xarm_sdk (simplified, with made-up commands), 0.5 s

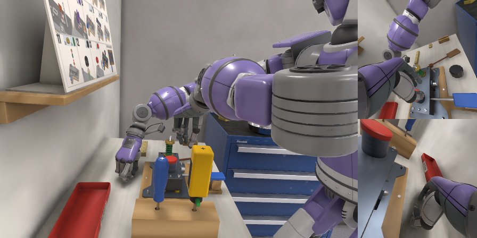R 590 -176 2, 0 0 -100, 40 92 0, 12, tips 17 28 106, 17 67 107, 6 43 74, -10 40 66. L 419 -115 164, 0 0 -100, -41 91 0, 20, tips 15 -29 125, 24 -64 126, 6 -64 125, -10 -40 66. Base. Camera 552 501 403, -16 -95 -26, -99 14 9
right.set_servo_cartesian([589.5, -176.0, 1.8, 180.0, 0.1, 156.5])
right.set_gripper_position(110)
right.move_thumb(17.0, 27.6, 106.4)
right.move_index(17.5, 66.7, 107.4)
right.move_middle(6.1, 43.4, 74.3)
right.move_ring(-9.8, 40.1, 66.3)
left.set_servo_cartesian([419.4, -115.1, 164.2, 180.0, 0.1, -155.6])
left.set_gripper_position(173)
left.move_thumb(15.2, -29.4, 124.6)
left.move_index(23.6, -63.8, 125.9)
left.move_middle(5.9, -64.1, 125.4)
left.move_ring(-10.0, -40.2, 66.5)
base.move(0.0, 0.0, 0.0)

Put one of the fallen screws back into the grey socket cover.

right.set_servo_cartesian([589.6, -176.1, -0.2, 180.0, 0.1, 156.5])
right.set_gripper_position(111)
right.move_thumb(17.1, 27.5, 106.4)
right.move_index(17.4, 66.7, 107.4)
right.move_middle(6.1, 43.5, 74.5)
right.move_ring(-9.8, 40.1, 66.8)
left.set_servo_cartesian([419.5, -115.7, 164.0, 179.8, 0.0, -155.6])
left.set_gripper_position(172)
left.move_thumb(15.4, -29.5, 124.6)
left.move_middle(5.9, -64.0, 125.4)
left.move_ring(-9.9, -40.2, 66.7)
